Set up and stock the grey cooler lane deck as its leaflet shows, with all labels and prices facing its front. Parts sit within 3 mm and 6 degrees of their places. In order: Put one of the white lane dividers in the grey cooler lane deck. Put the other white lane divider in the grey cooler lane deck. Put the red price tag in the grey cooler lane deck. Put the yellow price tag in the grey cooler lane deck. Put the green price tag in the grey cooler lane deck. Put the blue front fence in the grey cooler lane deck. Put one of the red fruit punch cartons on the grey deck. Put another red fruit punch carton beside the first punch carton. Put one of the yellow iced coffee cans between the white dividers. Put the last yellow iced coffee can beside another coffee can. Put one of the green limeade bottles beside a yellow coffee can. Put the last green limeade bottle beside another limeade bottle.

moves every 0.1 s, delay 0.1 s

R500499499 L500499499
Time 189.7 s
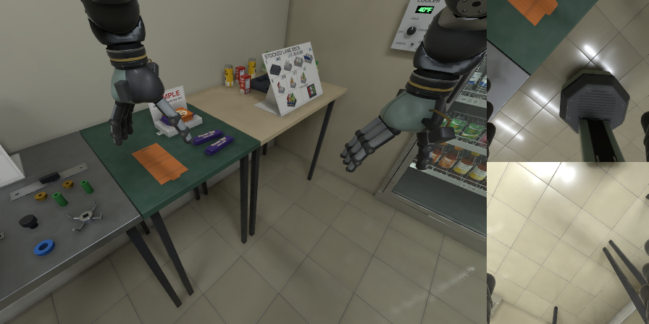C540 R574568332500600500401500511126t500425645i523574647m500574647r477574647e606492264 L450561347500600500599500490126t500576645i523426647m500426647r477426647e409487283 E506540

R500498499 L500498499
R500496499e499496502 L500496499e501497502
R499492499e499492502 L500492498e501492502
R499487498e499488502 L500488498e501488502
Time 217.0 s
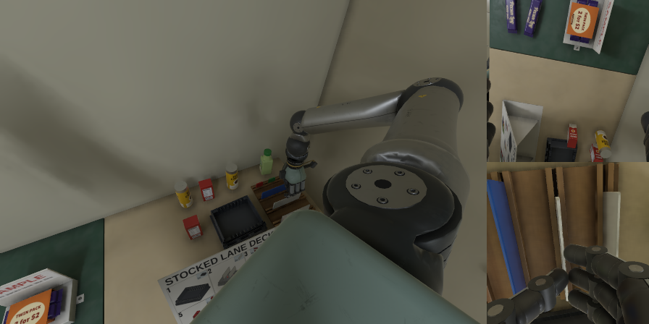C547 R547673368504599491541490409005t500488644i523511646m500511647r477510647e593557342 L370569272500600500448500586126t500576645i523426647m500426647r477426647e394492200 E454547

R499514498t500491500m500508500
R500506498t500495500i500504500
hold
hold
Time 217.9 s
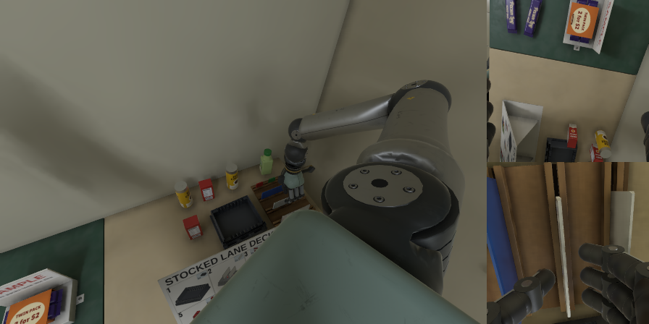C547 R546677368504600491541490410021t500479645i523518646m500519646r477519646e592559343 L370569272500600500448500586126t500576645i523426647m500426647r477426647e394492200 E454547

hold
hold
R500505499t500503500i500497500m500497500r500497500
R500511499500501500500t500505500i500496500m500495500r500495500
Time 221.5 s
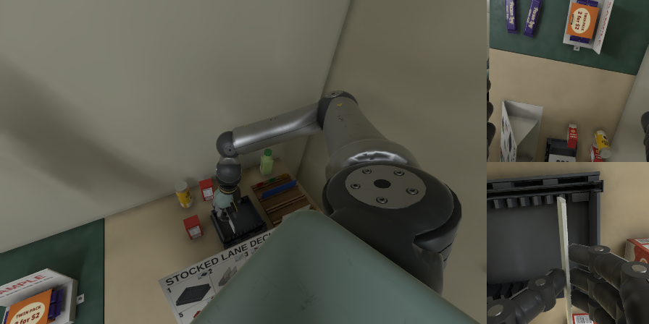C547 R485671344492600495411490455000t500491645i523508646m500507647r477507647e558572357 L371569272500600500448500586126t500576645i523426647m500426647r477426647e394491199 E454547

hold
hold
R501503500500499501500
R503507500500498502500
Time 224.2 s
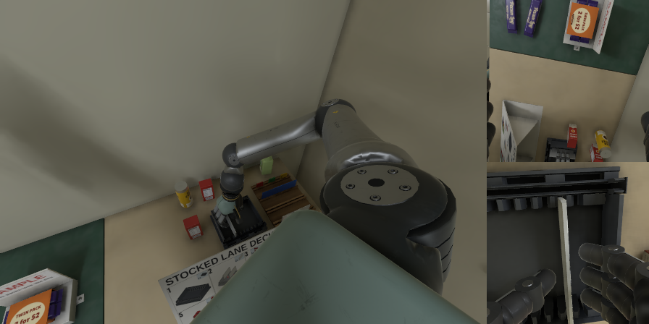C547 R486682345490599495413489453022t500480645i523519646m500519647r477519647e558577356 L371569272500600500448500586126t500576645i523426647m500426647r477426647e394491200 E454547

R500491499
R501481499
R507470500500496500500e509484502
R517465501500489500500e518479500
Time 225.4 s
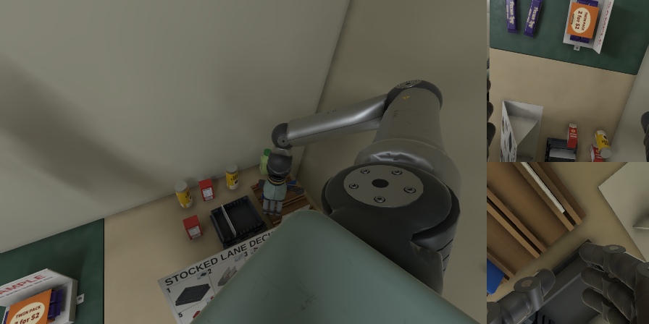C547 R533671351499599489497489401022t500479645i523519646m500519647r477519647e592558343 L371569272500600500448500586126t500576645i523426647m500426647r477426647e394492200 E454547

R551506505501467500500
R543509503501472500500
R529511502501481500500
R516511501500489500500
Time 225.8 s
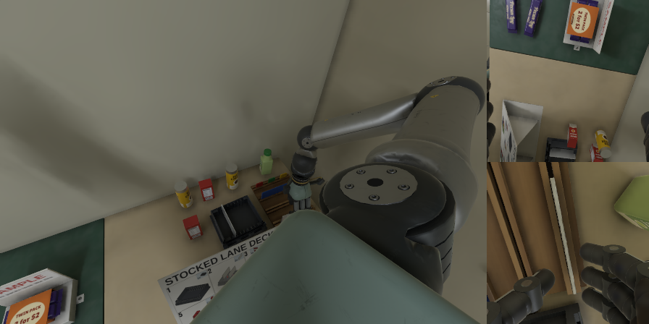C547 R550674353503600491535490407022t500479645i523519646m500519647r477519647e599554337 L370569272500600500448500586126t500576645i523426647m500426647r477426647e393492200 E454547

R506507500500495499500
hold
hold
hold
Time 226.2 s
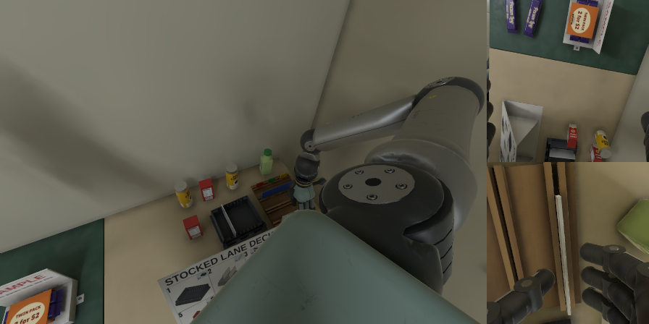C547 R553677353504599491541490409022t500479645i523519646m500519647r477519647e599554337 L370570272500600500448500586126t500576645i523426647m500426647r477426647e394492200 E454547

hold
R501499499
R501503499t500504500i500497500m500496500r500496500
R501509499t500505500i500496500m500494500r500495500
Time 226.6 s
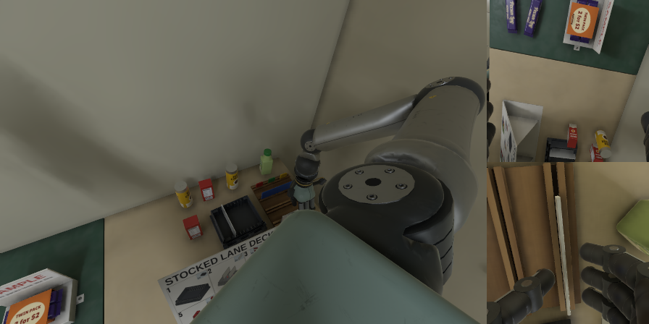C547 R553677353504599491541490409022t500479645i523519646m500519647r477519647e599554337 L370569272500600500448500586126t500576645i523426647m500426647r477426647e394492200 E454547

R501513500t500505500i500496500r500495500
R501513500500500501500t500505500i500496501m500494500r500494500
R501509499501500501500t500505500i500496501m500494500r500494500
R501503498t500505500i500495500m500494500r500494500
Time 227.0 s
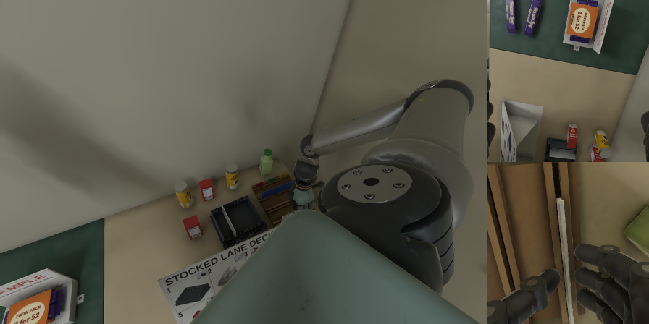C547 R554683353504600491541490409008t500485645i523514647m500512647r477512647e597556339 L370569272500600500448500586126t500576645i523426647m500426647r477426647e394492200 E454547

R500500498t500505500i500494500m500494500r500494500
Rt500505500i500494500m500494500r500494500
Rt500503500i500494500
Rt500503499i500498499m500497499r500498499
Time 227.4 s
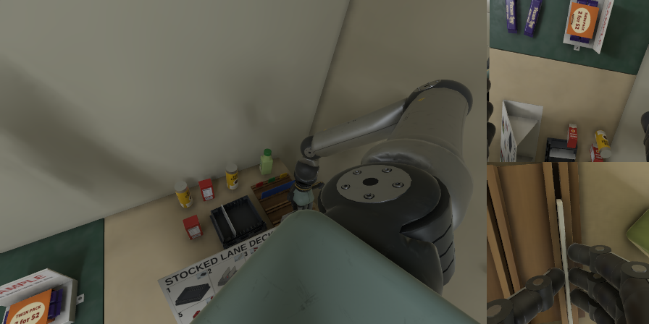C547 R554683354504600492541491409001t500489646i523508647m500507648r477507648e597556339 L370569272500600500448500586126t500576645i523426647m500426647r477426647e394492200 E454547

Rt500509496i500497498m500495497r500496497
Rt500514493i500495497m500492496r500493496
Rt500516492i500493497m500491496r500492497
Rr500492497
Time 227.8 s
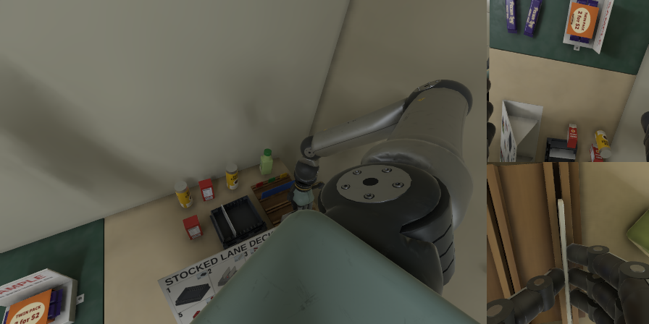C547 R554684353504600491541491409000t500490645i523507646m500507647r477506647e597556339 L370569272500600500448500586126t500576645i523426647m500426647r477426647e394492200 E454547

hold
R500494499m500490496
R500486499
R496476499500503500500
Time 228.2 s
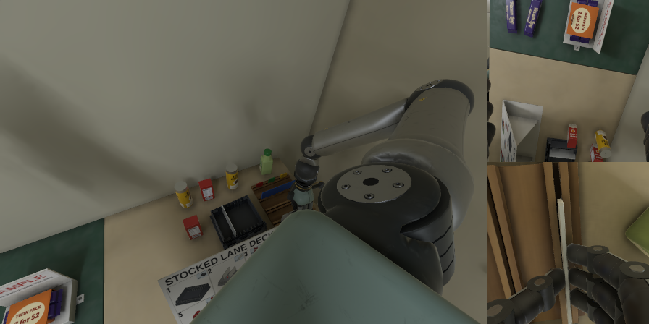C547 R554681353504600491541491409000t500490645i523507646m500506647r477506647e598555338 L370569272500600500448500586126t500576645i523426647m500426647r477426647e394492200 E454547

R490465499500508500500
R475466498500519500500
R457478497500534500500
R443488497500545500500
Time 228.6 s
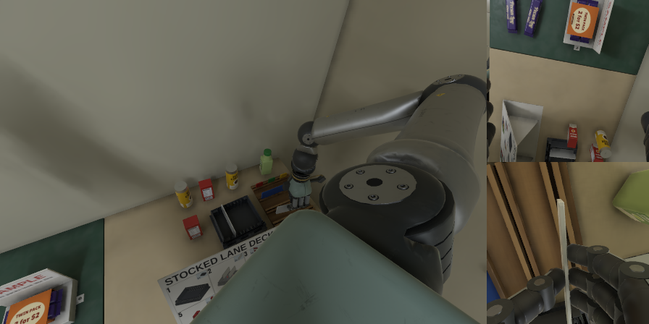C547 R542668354501600491512491401000t500490645i523507646m500506647r477506647e597554338 L370569272500600500448500586126t500576645i523426647m500426647r477426647e393492200 E454547

R440495497499548500500
R439497497499549500500
R441497496500548500500e464514524
R446499496500544500500
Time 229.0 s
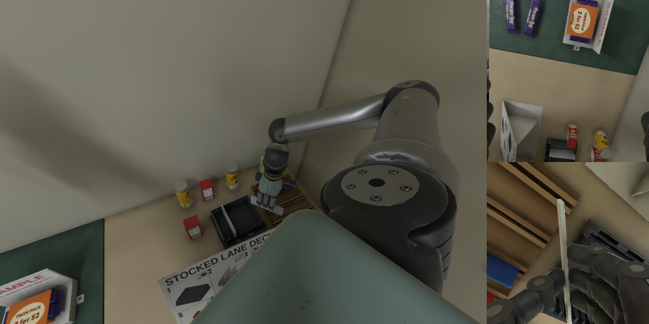C547 R516667352495600492443490418000t500490645i523507646m500506647r477506647e585561348 L370570272500600500448500586126t500576645i523426647m500426647r477426647e394492200 E454547

R452501497500540500500
R464506495500531500500
R477509498501519501500
R489508498500510501500
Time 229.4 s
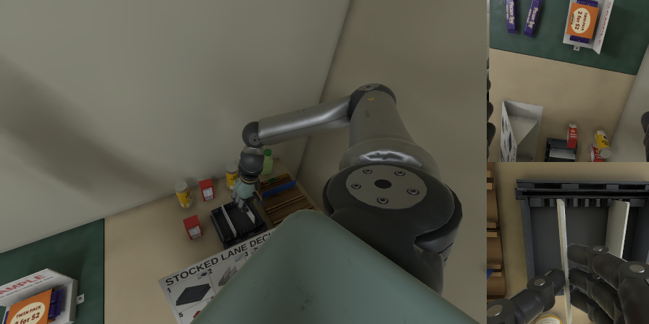C547 R500670352492600495413490452000t500490645i523507646m500506647r477506647e573566354 L371570272500600500448500586126t500576645i523426647m500426647r477426647e394492200 E454547

hold
R500500499
hold
hold
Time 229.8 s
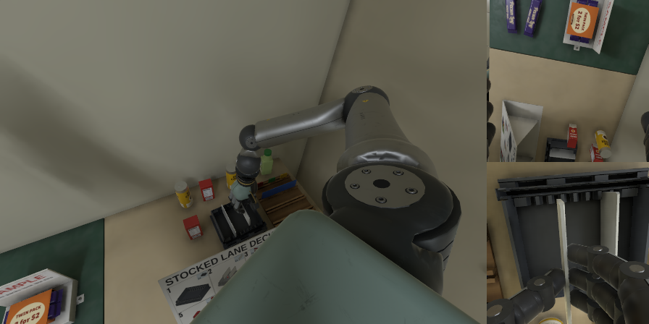C547 R499671352491599495411490455000t500490645i523507646m500506647r477506647e571567354 L371569272500600500448500586126t500576645i523426647m500426647r477426647e394492200 E454547

R501504498501499500500
R502510497501498500500
R502514497500498500500
R501515498
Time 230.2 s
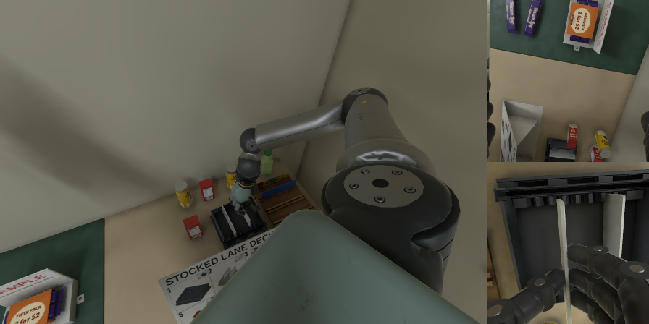C547 R499675351491600495412490453000t500490645i523507646m500506647r477506647e571569354 L371570272500600500448500586126t500576645i523426647m500426647r477426647e394492200 E454547

R500515499
R500514499
R501510499
R501507498
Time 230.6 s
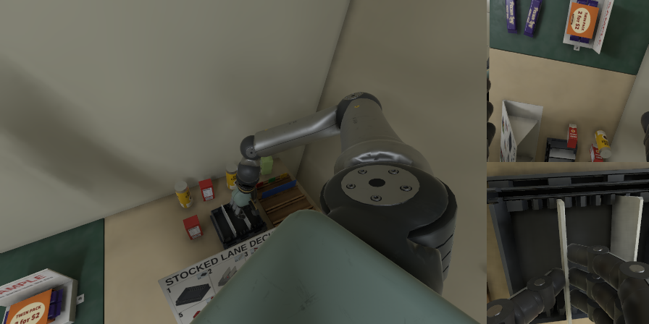C547 R499681351491600495412490453000t500490645i523507646m500506647r477506647e569571354 L371570272500600500448500586126t500576645i523426647m500426647r477426647e394492200 E454547

R501504498
hold
hold
hold
Rt500511495i500496498m500492496r500494497
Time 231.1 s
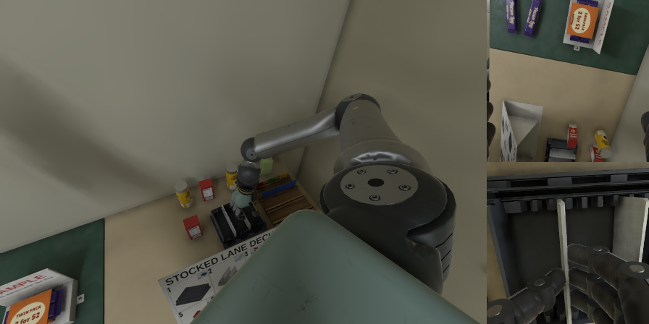C547 R499682351491599495412490453000t500490645i523507646m500506647r477506647e569572354 L371570272500600500448500586126t500576645i523426647m500426647r477426647e394492200 E454547

Rt500504498i500499499m500497499r500498499
Rt500499500i500501500m500501500r500501500
hold
Rt500499500i500501500m500501500r500501500
Rt500499500i500501500m500501500r500501500
Rt500497500i500503500m500503500r500503500
Rt500493500i500506500m500508500r500508500
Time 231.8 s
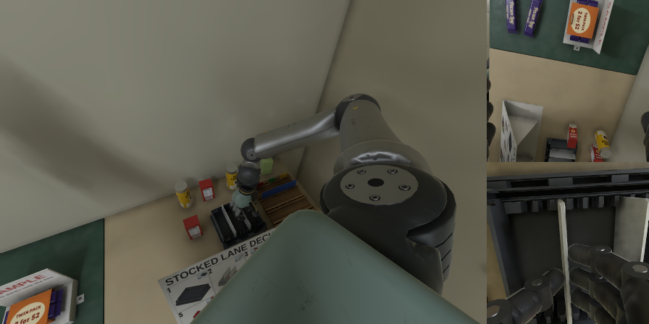C547 R499682351491599495412490453003t500488645i523509647m500509648r477508647e569572354 L371570272500600500448500586126t500576645i523426647m500426647r477426647e394492200 E454547

Rt500490500i500509500m500511499r500511500
Rt500493500
Ri500505500m500505499r500505500
Rt500499500m500502500
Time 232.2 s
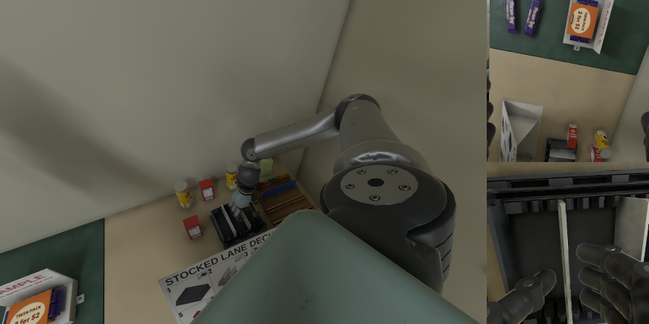C547 R499683351491599495412490453021t500480645i523517647m500518647r477518647e569572354 L371569272500600500448500586126t500576645i523426647m500426647r477426647e394492200 E454547

R500497499
R500490499
R500481500500501500500
R503471506500509501500
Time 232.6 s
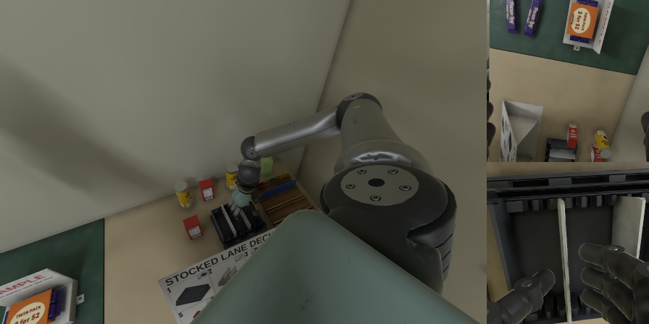C547 R499680351491600495412490453022t500479645i523519647m500519647r477519647e570571354 L371570272500600500448500586126t500576645i523426647m500426647r477426647e394492200 E454547

R508467515500519501500
R514480526500532501500
R519497535500544501500e513492495
R521506540500549502500e509494496
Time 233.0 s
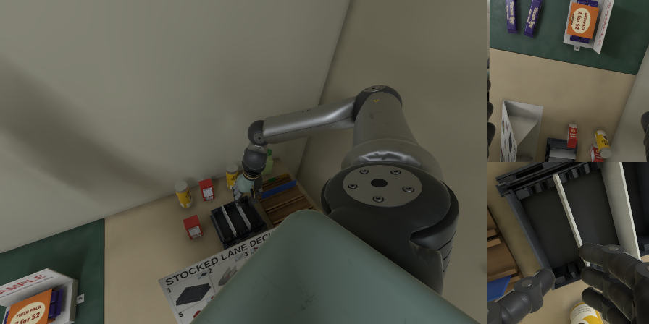C547 R505670363488599500401488499022t500479645i523519647m500519647r477519647e578565352 L371569272500600501448500586126t500576645i523426647m500426647r477426647e394492200 E454547

R520508541500549502500
R520510539501548502500
R519511536501545501500
R517511533502542501500
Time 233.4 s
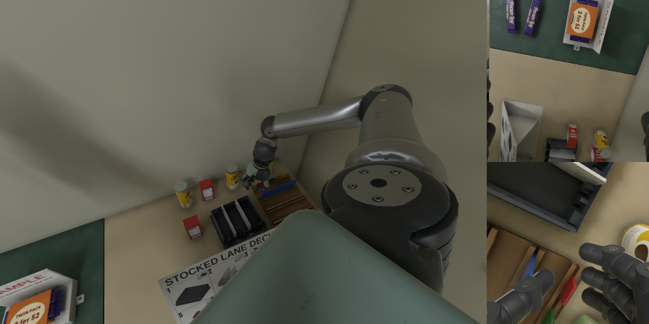C547 R514675381489599509425486565022t500479645i523519647m500519647r477519647e580565350 L371569272500600500448500586126t500576645i523426647m500426647r477426647e394492200 E454547

R515513529502537501500
R510514519501525501500
R505512511501515500500
R503506504
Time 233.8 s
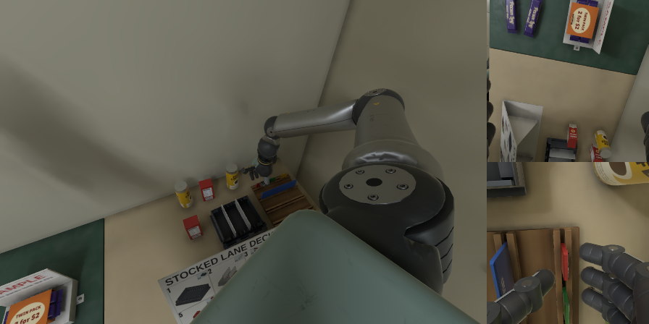C547 R518681391493599513458485590022t500479645i523519647m500519647r477519647e577568351 L371569272500600500448500586126t500576645i523426647m500426647r477426647e394492199 E454547

R501501500501501500500
hold
hold
hold
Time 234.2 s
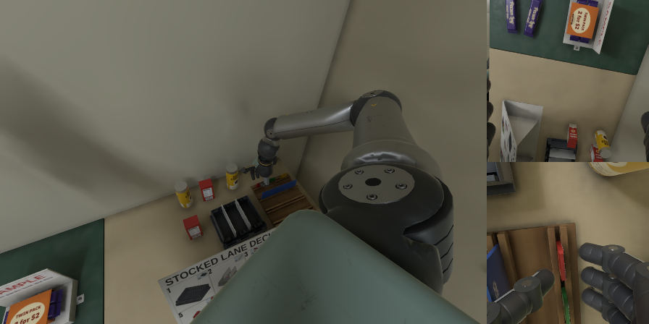C547 R519682391493599514459484590022t500479645i523519647m500519647r477519647e577568351 L371569272500600500448500586126t500576645i523426647m500426647r477426647e394492200 E454547

hold
R500504498t500504500i500497500m500497500r500496500
R500510498t500505500i500495500m500495500r500494500
R501512498t500505500m500495500
R501510499t500505500i500495500m500495500r500494500
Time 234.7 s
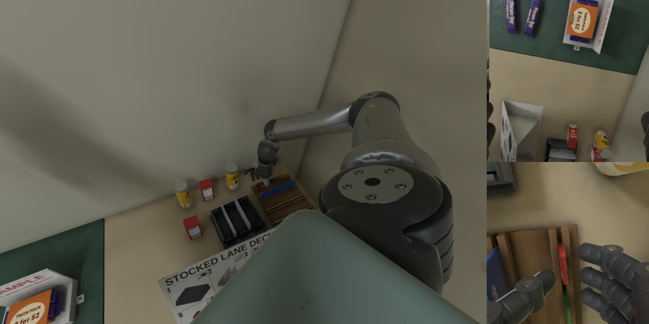C547 R519685391493599514459484590016t500482645i523516647m500516647r477515647e576570351 L371569272500600500448500586126t500576645i523426647m500426647r477426647e394492200 E454547

R500505499t500505500i500495500m500495500r500494500
Rt500505500i500495500m500495500r500494500
Rt500505500i500495500m500495500r500494500
Rt500505500i500495500m500495500r500494500
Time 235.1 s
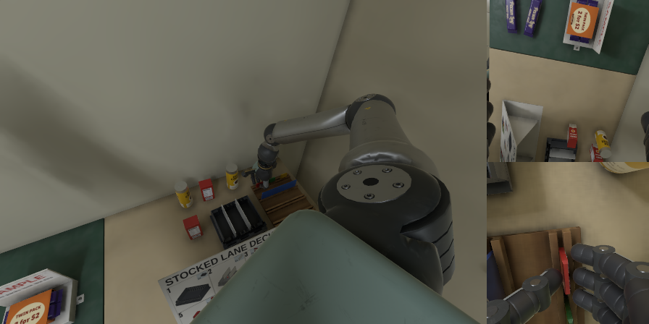C547 R519687391493599514459484590007t500487645i523511647m500512647r477510647e576571351 L371569272500600500448500586126t500576645i523426647m500426647r477426647e394492199 E454547

Rt500505500i500495500m500495500
Rt500502499i500499500m500498499r500498499
Rt500506497i500498499m500497498r500498498
Rt500510495i500497498m500495497r500496498
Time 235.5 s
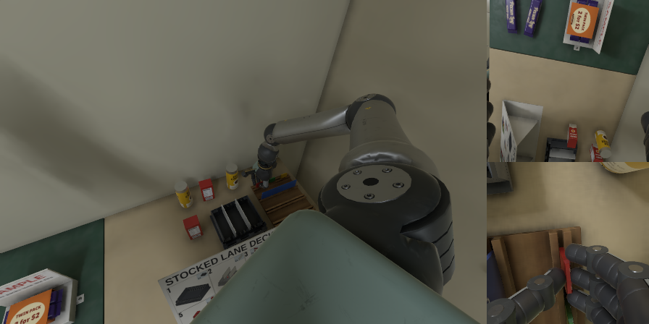C547 R519687391493599514459484590002t500489646i523507647m500509647r477505647e576571351 L371569272500600500448500586126t500576645i523426647m500426647r477426647e394492200 E454547

Rt500511495i500496498m500494497r500496498
Rt500511495i500495498m500493497r500496498
R500497498m500492497r500497499
R500490499i500495498
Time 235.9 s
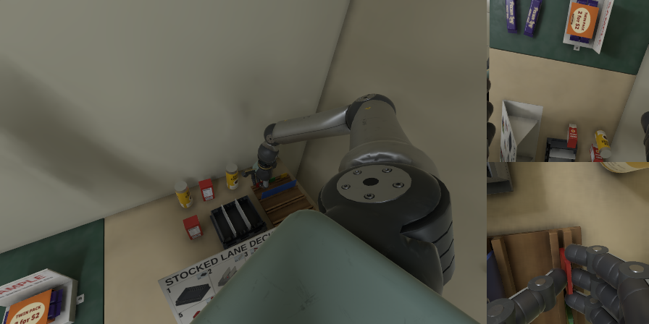C547 R519687391493599514459484590000t500491645i523507646m500509647r477503645e576570351 L371569272500600500448500586126t500576645i523426647m500426647r477426647e394492200 E454547

R499482498500499500500r500499500
R496476490499489500500
R493474481499476500500
R489478472500464500500
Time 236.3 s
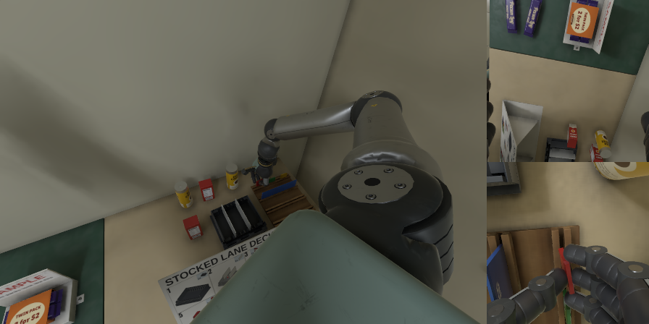C547 R518679388492599513448485584000t500491645i523506646m500509647r477503646e580566350 L371569272500600500448500586126t500576645i523426647m500426647r477426647e394492199 E454547

R486483467500456500500
R485486465500453500500
R484487464499452500500e498495502
R484487464499451500500
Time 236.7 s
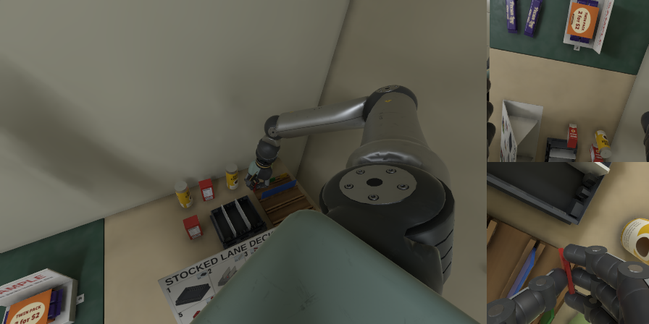C547 R512673376486599507411485543000t500491645i523506646m500509647r477503646e582564349 L371569272500600500448500586126t500576645i523426647m500426647r477426647e394492200 E454547

R483486464500451500500
R484486463500451500500
R484486464499452500500
R484486463499452500500
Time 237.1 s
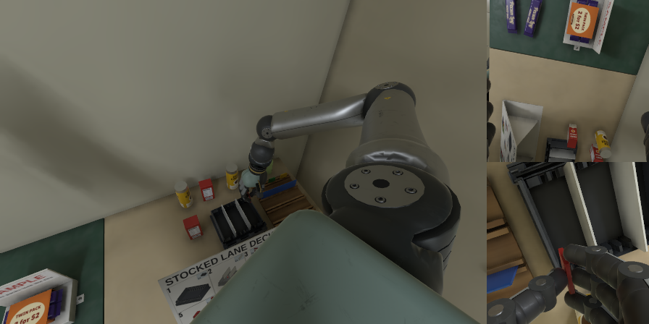C547 R505667360485599496406485470000t500491644i523506646m500509647r477503646e581563350 L371569272500600500448500586126t500576645i523426647m500426647r477426647e394492200 E454547

R484487464500452500500
R483487464500451500500m500491496e471501513
R483488464500452500500
R484492464500453500500
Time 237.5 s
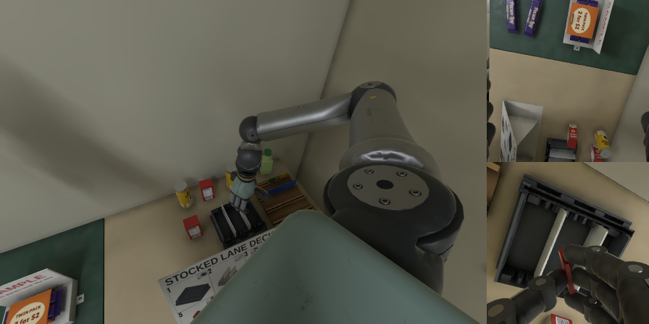C547 R498662344492599487451484414000t500491644i523506646m500509647r477503646e572564354 L371569272500600500448500586126t500576645i523426647m500426647r477426647e394491200 E454547

R484498465499455500500
R485510467499457500500e454507510
R487522469500460500500e452507508
R492532479500473500500
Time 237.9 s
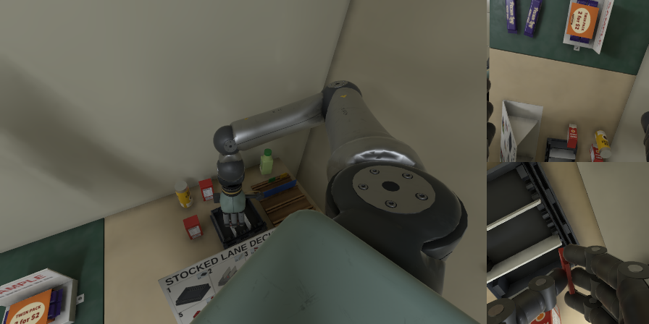C547 R491663328504599485525484405000t500491645i523506646m500509647r477503646e550567360 L371569272500600500448500586126t500576645i523426647m500426647r477426647e394491200 E454547

R496537488500485500500
R499531494500494500500m500490496r500500501
R501520498
R502509499
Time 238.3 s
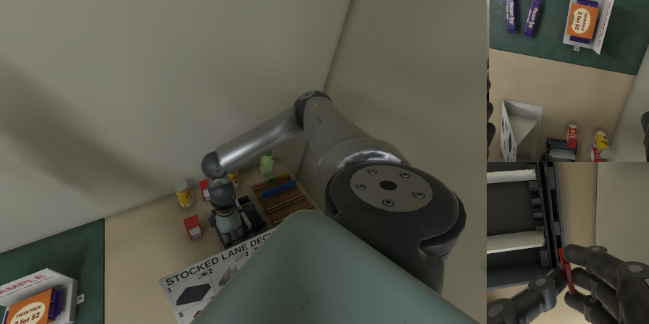C547 R489677324508599486544484412000t500491645i523505646m500509647r477503646e544574359 L371569272500600500448500586126t500576645i523426647m500426647r477426647e394491200 E454547

R501502498
hold
hold
R500501500500502500500
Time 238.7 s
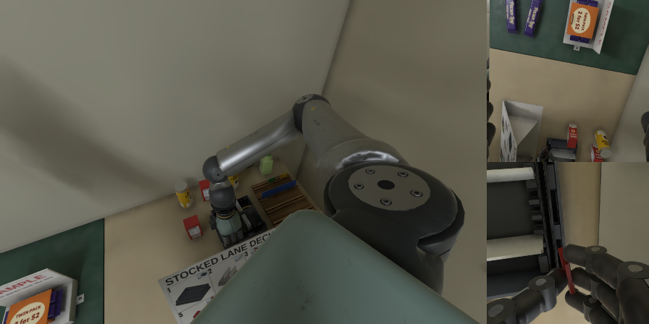C547 R489679323507599486544484412000t500491645i523505646m500509647r477503647e544575359 L371569272500600500448500586126t500576645i523426647m500426647r477426647e394491200 E454547

R500503501499505500500
R501505501498507500500
R501506501498507500500i500498499r500499499
R501510500498505500500
